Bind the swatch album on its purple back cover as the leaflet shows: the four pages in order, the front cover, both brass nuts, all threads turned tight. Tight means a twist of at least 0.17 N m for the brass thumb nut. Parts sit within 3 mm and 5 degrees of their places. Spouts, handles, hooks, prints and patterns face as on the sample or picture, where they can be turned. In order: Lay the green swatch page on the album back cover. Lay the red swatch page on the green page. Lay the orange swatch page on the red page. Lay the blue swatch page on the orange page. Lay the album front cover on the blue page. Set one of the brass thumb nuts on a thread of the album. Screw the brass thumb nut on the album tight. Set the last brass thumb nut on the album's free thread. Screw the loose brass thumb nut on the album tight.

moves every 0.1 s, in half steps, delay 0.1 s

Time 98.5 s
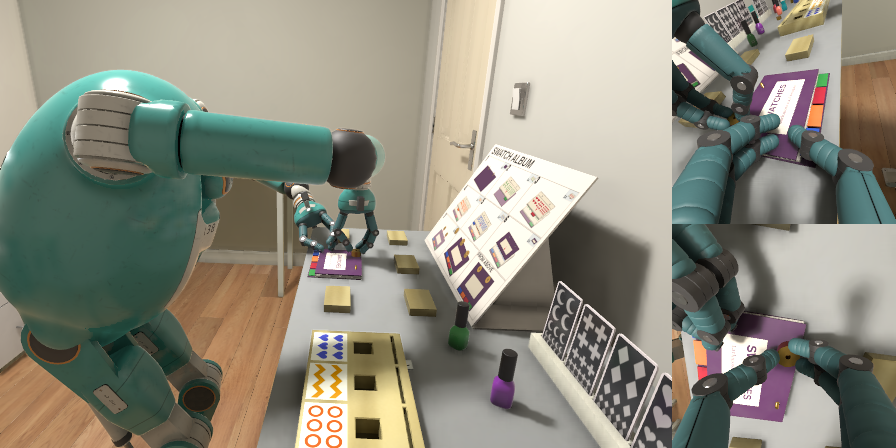C518 R512589480500600500600500507012t500487644i512512645m488518647e503524406 L494590485538543418410538477007t500512645i512488646m488488647e417553582

R501504499500612500500 Lm500500501
R501504499500612500500i500498500
R501504499497610500500
R499504499497612500500
R499504499500612500500t500502500m500495499 Lm500499500
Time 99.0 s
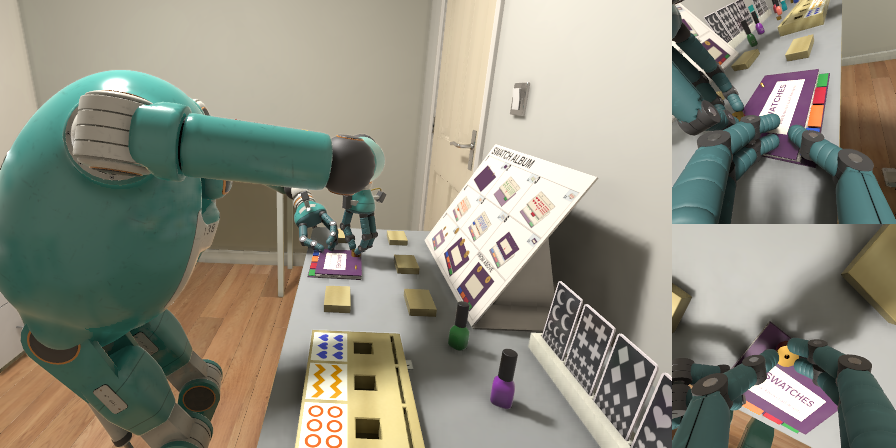C518 R513589480500600500564500423011t500486644i512512646m488517646e502527406 L495590485538543418410538477007t500513645i512488646m488488647e417553582

R497504500500610500500i500498499 Lm500499500
R497504500499610501500
R497504500499612501500
R496504501499610499500t500503499
R496504501499610499500e496518501
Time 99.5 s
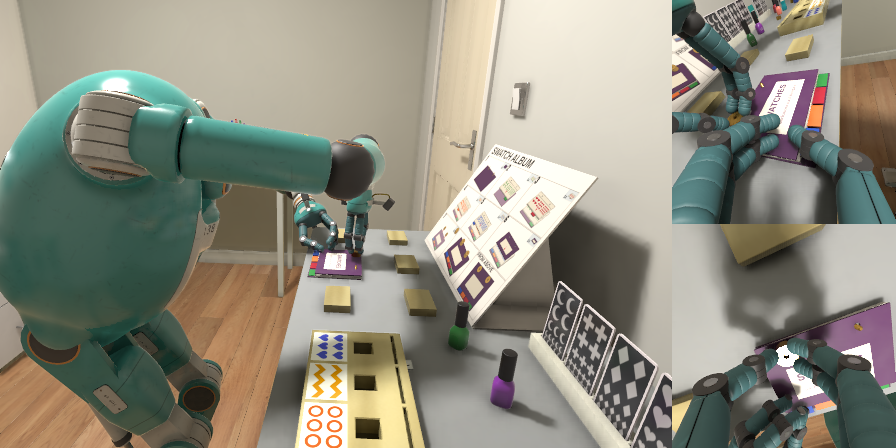C518 R514589479500600500456500410011t500486645i512511645m488517647e502529406 L494590485538543418410537478007t500512645i512488646m488488647e417553582

R497504503500612500500
R497504503500612500500
R497504503500610500500 Lm500500501
R497504503500610500500
R497504503500610500500
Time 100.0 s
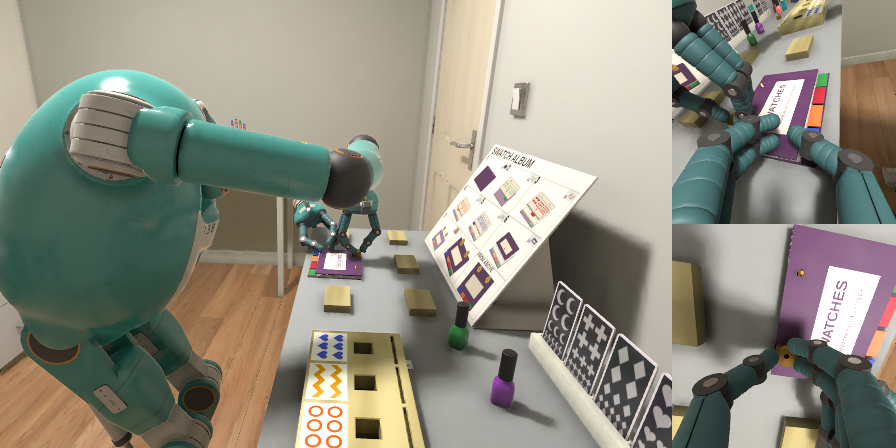C518 R514589479500600500400500494011t500486645i512511645m488517647e501532406 L494590485538543418410537478007t500513645i512488646m488488647e417553582

R498504504499610499500
R498504504499612499500 Lt500508502
R498504504500610497500
R500504503500610497500
R500504503501604499500 Lt500508503m500501500
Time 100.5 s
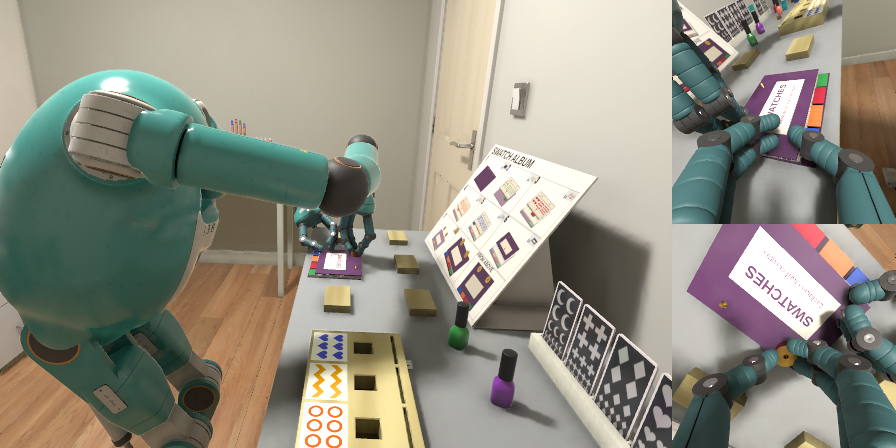C518 R513589478500600499444500583010t500486645i512511645m488516647e501536406 L495590485539543418410538477008t500513645i512488646m488488647e417553582

R501504501500566500500
R503504500500524500500
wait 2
Rt500502500m500497499
Rt500501500i500499500m500499500
Rt500499500i500501500m500501500 Lm500501499
R504504502500492500500t500498500i500502500m500502500
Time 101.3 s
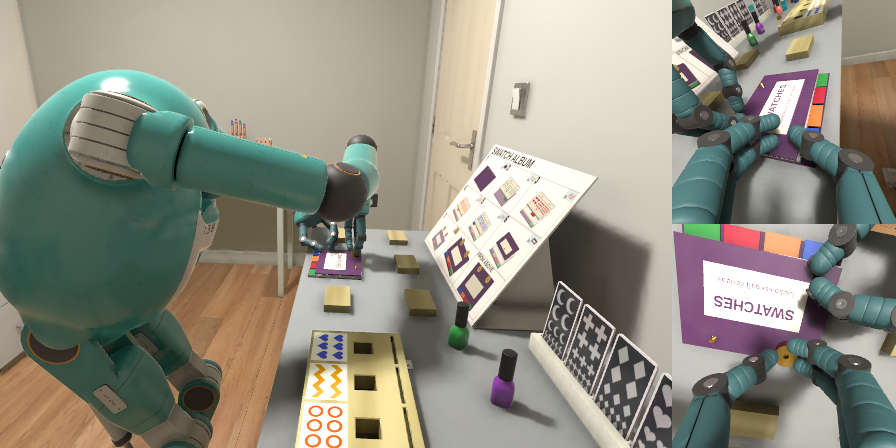C518 R513589479500600500481500598011t500486645i512511645m488517647e500538406 L495590485538543418410538477007t500513645i512488646m488488647e417553582

R504504502500458500500t500496500i500504500m500503500
R504504502500420500500t500495500i500505500m500505500
R503504500501404501500t500493500i500508501m500505500
R501502501501400501500i500507501m500502500
R501500501501400501500 Lm500502499
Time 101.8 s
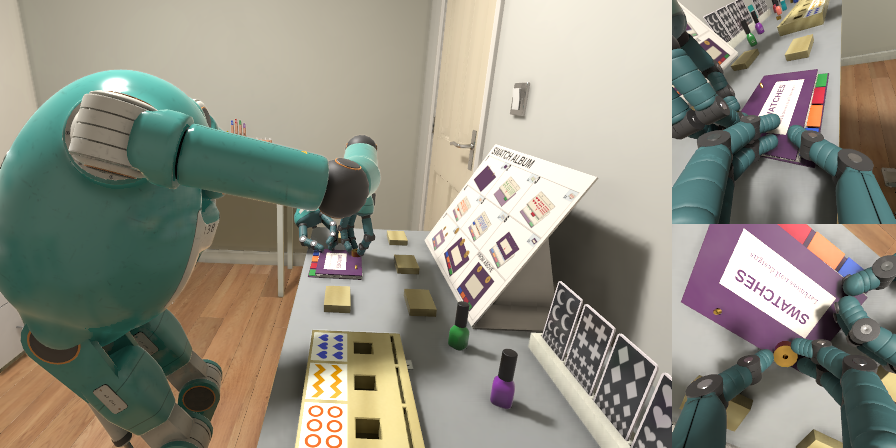C518 R513590479500600500437500578022t500480645i512516645m488521647e501536406 L494590485538543418410537478007t500512645i512488646m488487647e417553582

R501502501501402501500i500503501
R501502501499402501500 Lm500503499
R501502501499400501500
R501500504501402501500i500501500 Lm500503500
R500502503501402501500 Lt500509503
